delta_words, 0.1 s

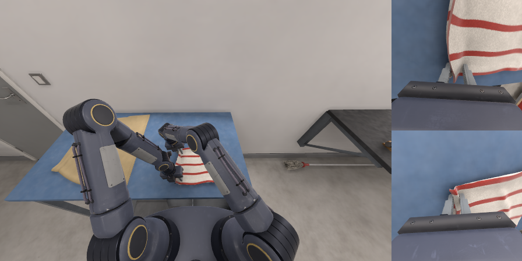R -103 748 469, 24 97 1, 97 -24 1, 15. L -101 746 287, 23 97 0, 97 -23 1, 28. Base. Camera 960, 0 75 66, 100 0 0

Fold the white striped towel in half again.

R right 5 down 2 tipright 1 close 7 L right 7 down 4 near 1 tipright 2 close 11 B500500500
